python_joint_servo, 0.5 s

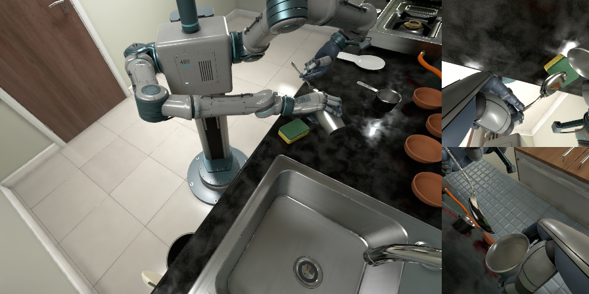R joints 95 -11 79 87 -17 21 -82, 365 418 1011, 21 71 -68, 2 69 72, 56, tips 14 9 123, 21 80 123, 4 79 123, -13 78 119, -28 76 108. L joints 133 3 -91 123 91 -135 44, 199 385 1048, 30 -93 -20, 18 -16 97, 0, tips 14 -41 121, 23 -53 121, 6 -54 122, -8 -28 65, -17 -31 57. Torso joints 760. Camera 821 68 1534, -58 -2 -81, 9 99 -9
right.servo_j([1.664, -0.194, 1.375, 1.513, -0.294, 0.358, -1.435])
right.gripper.move(0.056)
right.move_thumb(0.014, 0.009, 0.123)
right.move_index(0.021, 0.080, 0.123)
right.move_middle(0.004, 0.079, 0.123)
right.move_ring(-0.013, 0.078, 0.119)
right.move_little(-0.028, 0.076, 0.108)
left.servo_j([2.324, 0.056, -1.585, 2.155, 1.592, -2.358, 0.767])
left.gripper.move(0.000)
left.move_thumb(0.014, -0.041, 0.121)
left.move_index(0.023, -0.053, 0.121)
left.move_middle(0.006, -0.054, 0.122)
left.move_ring(-0.008, -0.028, 0.065)
left.move_little(-0.017, -0.031, 0.057)
torso.move(0.760)

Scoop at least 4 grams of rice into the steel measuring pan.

right.servo_j([1.651, -0.190, 1.379, 1.522, -0.329, 0.373, -1.450])
right.gripper.move(0.041)
right.move_thumb(0.013, 0.032, 0.118)
right.move_index(0.020, 0.064, 0.122)
right.move_middle(0.004, 0.072, 0.121)
right.move_ring(-0.012, 0.072, 0.119)
left.servo_j([2.327, 0.067, -1.445, 2.077, 1.639, -2.342, 0.899])
left.move_thumb(0.015, -0.060, 0.112)
left.move_index(0.022, -0.046, 0.118)
left.move_middle(0.005, -0.047, 0.119)
left.move_ring(-0.008, -0.028, 0.063)
